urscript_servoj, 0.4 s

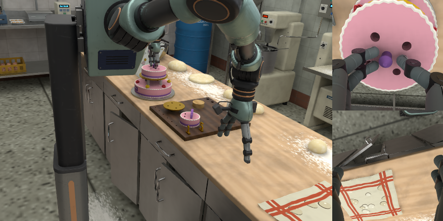R joints -28 119 130 -88 51 137, 359 -359 267, 0 0 -100, 0 100 0, 126, tips 0 -75 146, 12 74 147, -12 74 147. L joints 17 62 53 54 -85 65, 400 731 183, 1 9 -100, 13 -99 -8, 25, tips 0 22 145, 12 -20 147, -12 -20 146. Torso joints 928. Base. Camera -87 -1061 727, 28 87 -41, 96 -28 6
servoj([-0.4837, 2.0716, 2.2767, -1.5422, 0.8890, 2.3928]) # right
rq_move(0) # right
set_thumb([0.000, -0.075, 0.146]) # right
set_index([0.012, 0.074, 0.147]) # right
set_middle([-0.012, 0.074, 0.147]) # right
servoj([0.2961, 1.0871, 0.9274, 0.9457, -1.4799, 1.1410]) # left
rq_move(205) # left
set_thumb([0.000, 0.022, 0.145]) # left
set_index([0.012, -0.020, 0.147]) # left
set_middle([-0.012, -0.020, 0.146]) # left
set_torso([0.928])
set_base([0.000, 0.000, 0.0000])

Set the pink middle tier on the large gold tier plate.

servoj([-0.4818, 2.0668, 2.2770, -1.5444, 0.8934, 2.3921]) # right
servoj([0.2763, 1.1179, 0.9665, 0.9787, -1.4991, 1.1637]) # left
rq_move(203) # left
set_index([0.012, -0.020, 0.146]) # left
set_middle([-0.012, -0.021, 0.146]) # left
set_base([0.000, 0.000, -0.0003])
